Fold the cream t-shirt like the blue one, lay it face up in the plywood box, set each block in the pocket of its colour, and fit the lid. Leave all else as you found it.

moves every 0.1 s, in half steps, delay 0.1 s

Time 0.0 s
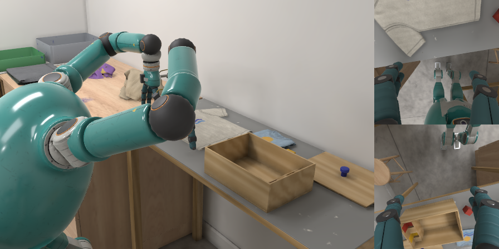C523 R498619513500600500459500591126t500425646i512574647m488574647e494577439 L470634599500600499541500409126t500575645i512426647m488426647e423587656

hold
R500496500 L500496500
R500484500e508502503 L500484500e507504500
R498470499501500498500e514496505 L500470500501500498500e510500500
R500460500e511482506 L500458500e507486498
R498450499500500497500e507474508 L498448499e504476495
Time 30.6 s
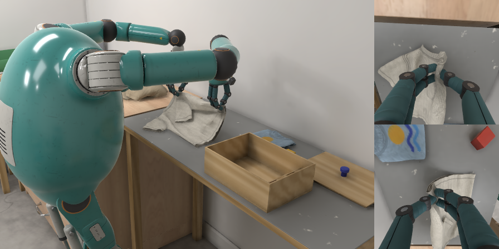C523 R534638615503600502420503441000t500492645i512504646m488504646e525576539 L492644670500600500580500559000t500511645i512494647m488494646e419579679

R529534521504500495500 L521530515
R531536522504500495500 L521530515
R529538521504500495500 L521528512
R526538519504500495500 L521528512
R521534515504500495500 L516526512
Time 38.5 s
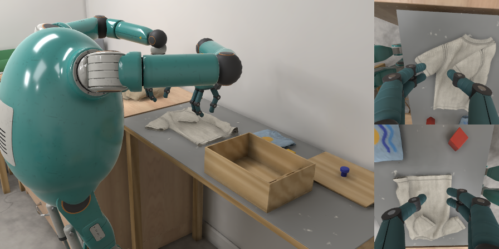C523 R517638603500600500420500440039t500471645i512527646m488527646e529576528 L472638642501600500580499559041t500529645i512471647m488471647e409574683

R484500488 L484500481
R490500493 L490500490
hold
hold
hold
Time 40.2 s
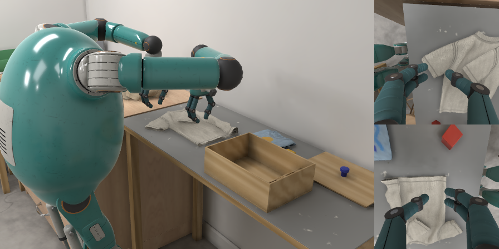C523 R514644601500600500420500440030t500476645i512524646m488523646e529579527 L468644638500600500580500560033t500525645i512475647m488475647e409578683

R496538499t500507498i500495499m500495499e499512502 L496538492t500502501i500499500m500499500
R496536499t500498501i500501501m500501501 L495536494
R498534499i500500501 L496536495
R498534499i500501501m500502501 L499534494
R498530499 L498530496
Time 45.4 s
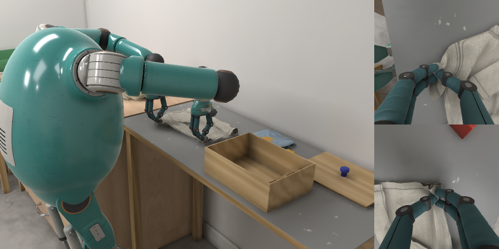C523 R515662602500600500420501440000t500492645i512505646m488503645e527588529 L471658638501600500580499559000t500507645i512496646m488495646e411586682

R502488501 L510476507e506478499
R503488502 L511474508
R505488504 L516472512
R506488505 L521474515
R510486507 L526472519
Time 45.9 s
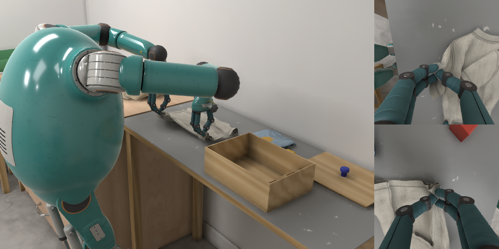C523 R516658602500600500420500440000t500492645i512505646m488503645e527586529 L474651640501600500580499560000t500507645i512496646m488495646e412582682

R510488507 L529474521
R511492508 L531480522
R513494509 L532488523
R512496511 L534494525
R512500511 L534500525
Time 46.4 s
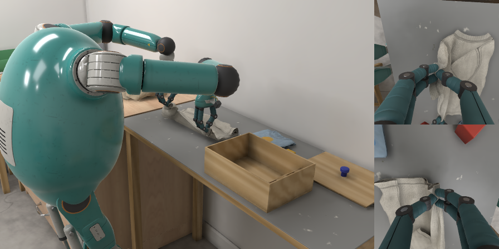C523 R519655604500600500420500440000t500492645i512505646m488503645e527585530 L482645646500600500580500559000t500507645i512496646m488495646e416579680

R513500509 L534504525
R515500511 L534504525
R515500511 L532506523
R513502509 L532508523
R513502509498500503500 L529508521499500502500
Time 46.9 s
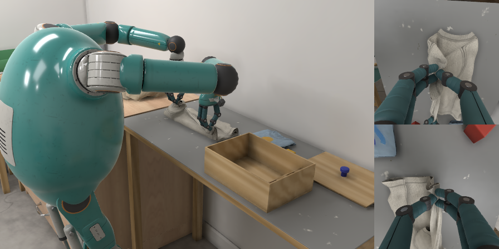C523 R523655608500600500420500440000t500492645i512505646m488503645e526585533 L492646654500600500580500559000t500507645i512496646m488495646e422580677

R513502509495500506500 L528510520496500505500
R513506509493500510500 L526514519495500506500
R511508508492500511500 L523516516495500506500
R510510507493500510500 L521520515496500505500
R508510506493500510500 L519522514496500505500
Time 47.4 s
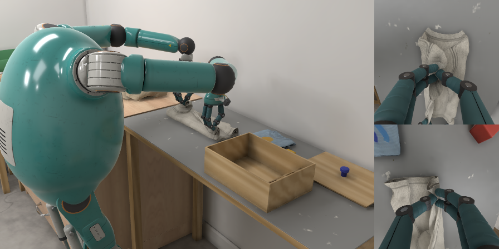C523 R526656610492600495420491441000t500492645i512505646m488503645e524586540 L499650659495600496580506559000t500507645i512496646m488495646e429582671

R508512506491500509500 L518522513495500506500
R507512507494500508500 L516520512496500505500
R506510505495500506500 L513518509498500503500
R505508504496500505500 L510516507498500503500
R503504502498500503500 L506510505
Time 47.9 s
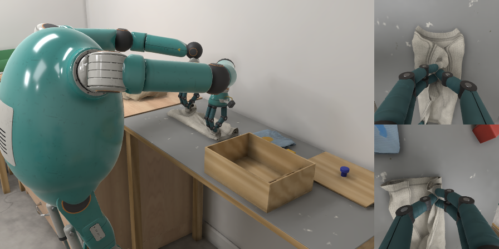C523 R528659611485598489421481441000t500492645i512505646m488503645e522588545 L503655662490599493580512559000t500507645i512496646m488495646e435585666

hold
L500500500
hold
hold
R500502500 L500502500499500502500
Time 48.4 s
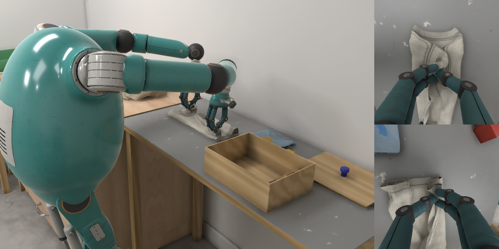C523 R528659611484598488421480442000t500492645i512505646m488503645e521589546 L504656662490599492580513559000t500507645i512496646m488495646e436586665

hold
R500504500
hold
hold
hold
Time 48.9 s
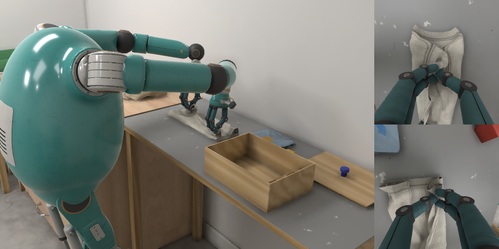C523 R528660612484598488421480442000t500492645i512505646m488503645e521589546 L504656662489599492580514559000t500507645i512496646m488495646e437586664

R500502500 L500504500
R500504497 L500508500
R500506497 L500510500
R501506498 L502510501
R500506500 L502512501
R500506500 L500510500
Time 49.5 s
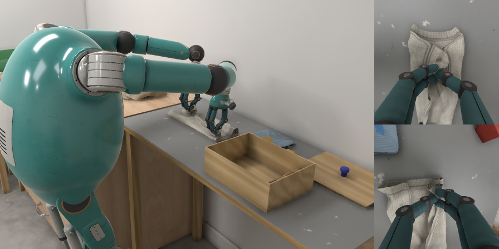C523 R528661611484598488421480442000t500492645i512505646m488503645e521590546 L504659662489599492580514559000t500507645i512496646m488495646e437587664

L500506500
hold
hold
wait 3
R498498499
hold
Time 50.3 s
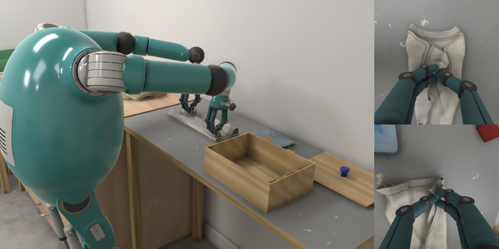C523 R528662611484598488421480442000t500492645i512505646m488503645e521590546 L504660662489599492580514559000t500507645i512496646m488495646e437587663

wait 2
R502500501 L502500501
R505498504t500524485i500482490m500484491 L503500502t500477485i500517490m500517490
R505498504t500504495i500501497m500503498 L505498504t500497495i500498497m500499497
R505498504t500483500i500520500m500522501 L505498504t500518500i500480501m500480500
R505498504t500477501i500524501m500526502 L505498504t500524501i500475501m500476501
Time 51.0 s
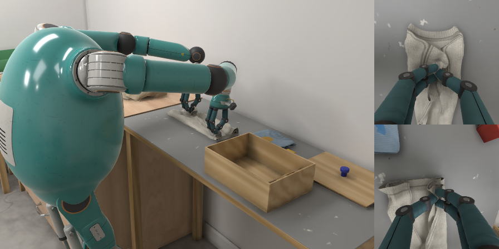C523 R529661612484598488421480442000t500492644i512506645m488504644e520590547 L505659663489599492580514559000t500507644i512494644m488494645e438587662

R505498504t500475502i500525502m500526502 L506498505t500526502i500475502m500475502
R505498504t500487501i500513501m500513501 L506498505t500513501i500487501m500487501
R505498504t500496500i500504500m500505500 L505500504t500504500i500496500m500496500
R505496504t500501500 L505500504
Rm500499500 L505498504t500499500i500501500
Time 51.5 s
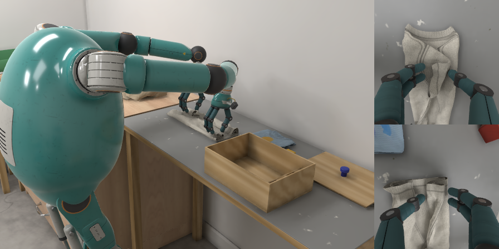C523 R530661613484598488421480442044t500469645i512530647m488530647e520589549 L506659664489599492580514559044t500531645i512470646m488470646e440587661

R503498502 L505498504
R505498504 L505500504
R504498505 L505500504
R504498505 L505498504
R505498504 L505498504
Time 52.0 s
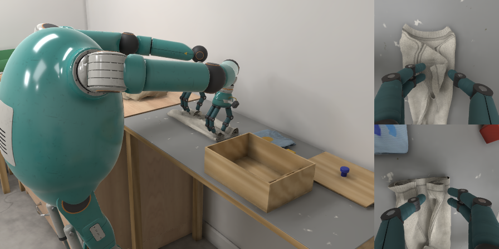C523 R531660614484598488421480442043t500470645i512529646m488529647e519589550 L507659665489599492580514559043t500531645i512471646m488470646e441587659

R505498504 L505500504
L503500502
hold
R500500500
hold
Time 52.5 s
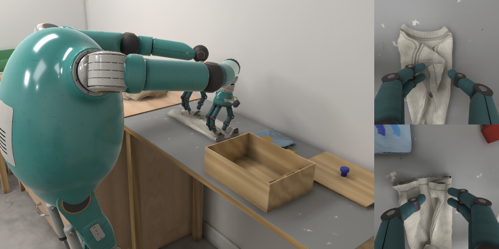C523 R532660614484598488421480442043t500470645i512529646m488529647e519589551 L508659666489599492580514559043t500531645i512471646m488470646e442587657

L500498500
R500490500 L498490499
R498480499 L497478498
R497472498 L495470496
R498468496e507478493 L492466494
R497464498e509474491 L490464493501500498500
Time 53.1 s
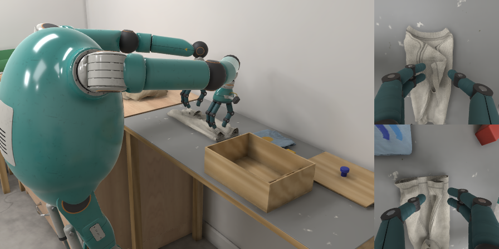C523 R532655614484598488421480442043t500470645i512529646m488529647e520587550 L507654665489599492580514559043t500531645i512471646m488470646e441585660

R495462496501500498500 L489462492502500497500
R492462494504500495500 L484462488502500497500
R492458494506500492500 L483458485504500495500
R490460490507500490500 L480460483505500494500
R487460491507500490500 L478462482505500494500
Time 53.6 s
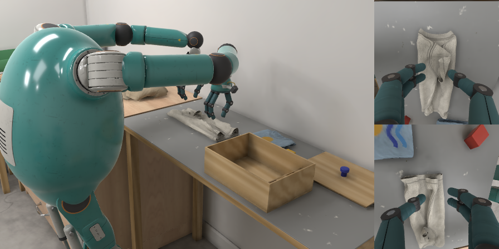C523 R530644613488599491421486441043t500470645i512529646m488529647e523580545 L504643662493600495580509559043t500531645i512471646m488470646e434579668

R489460492507500490500 L480464480504500495500
R489464492506500492500 L480468480504500495500
R488468489506500492500 L480472480502500497500
R487470491506500492500 L480474480502500497500
R489474492505500494500 L481478482502500497500
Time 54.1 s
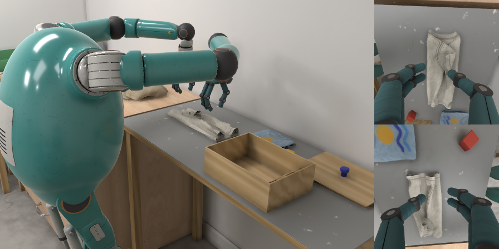C523 R527634610498600498420497440043t500470645i512529646m488529647e526575537 L498633657498600499580502559043t500531645i512471646m488470646e427574674

R490480493502500497500 L483482485502500497500
R494488495501500498500 L490490490
hold
hold
hold
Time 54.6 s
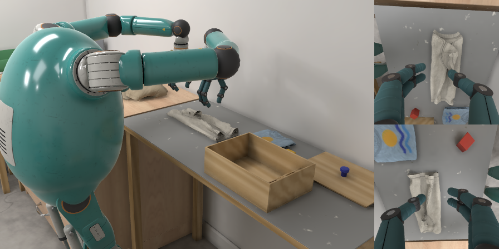C523 R525630609500600500420500440043t500470645i512529646m488529647e527572534 L495630654500600500581500559043t500531645i512471646m488470646e424571676

hold
hold
L503500500
hold
L502498501
hold
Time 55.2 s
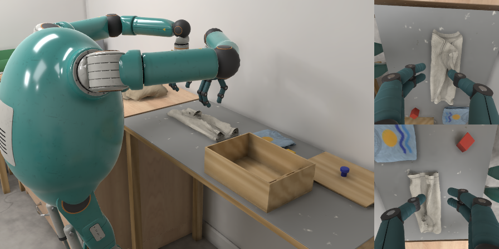C523 R525630609500600500420500440043t500470645i512529646m488529647e527572534 L496630654500600500581500559043t500531645i512471646m488470646e424571676

hold
R500512517 L500514510t500496500i500504500m500504500
R499526536t500504499i500497499m500497499 L502528521i500505500
R495536548t500501500i500500501m500499500e484512545 L503536530t500496500m500505500
R497536552t500505499i500496499m500496499 L502536531t500497500m500502500
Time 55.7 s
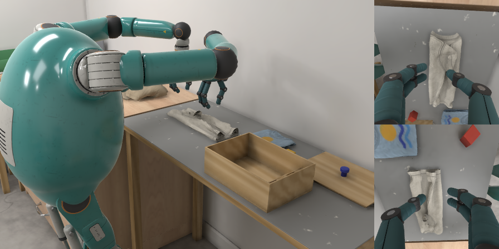C523 R525634614500600500420500440040t500471645i512528646m488528646e526574538 L496634657500600500581500559037t500528645i512474646m488473646e424573676

R497538555t500499500i500500501m500500501 L501540533t500488497i500508498m500509498
R495542555 L503542534t500497500i500503500m500503500
R495544555t500498501 L504544532t500490497i500508498m500508498
R495544551 L503544530t500505502i500497501m500497501
R497542542 L501542526i500496501
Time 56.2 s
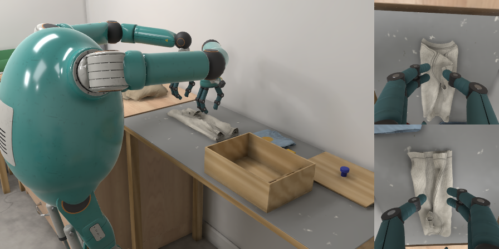C523 R523647630500600500420500440040t500471645i512528647m488528647e517581556 L497647667500600500581500559021t500519643i512481645m488481645e423580676

R497540535 L502540521
R498536526 L501538516
R500534517 L500536510
R500532507 L501530506
R500530503 L500530503
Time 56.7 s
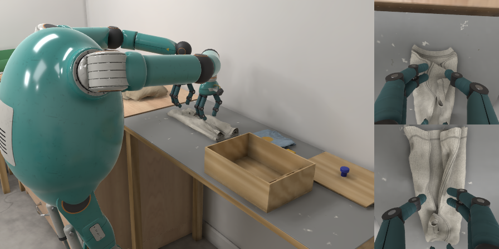C523 R523656636500600500420500440040t500471646i512528647m488528647e511585563 L497656670500600500581500559031t500525646i512476647m488476646e423584675

R500526503 L500526500
R499522502 L500522500
R500520500 L499520502
R500518500 L499518502
R499514502 L500512500
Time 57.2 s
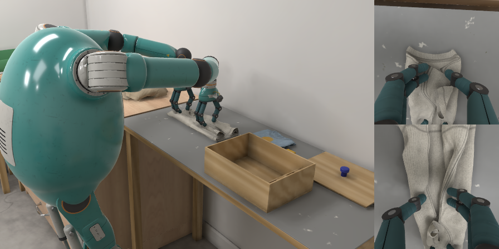C523 R523663637500600500420500440040t500471646i512528647m488528647e509590564 L497663671500600500581500559031t500525646i512476647m488476646e424588674

R500510500 L500510500
R500506500
hold
Ri500500499m500500499
hold
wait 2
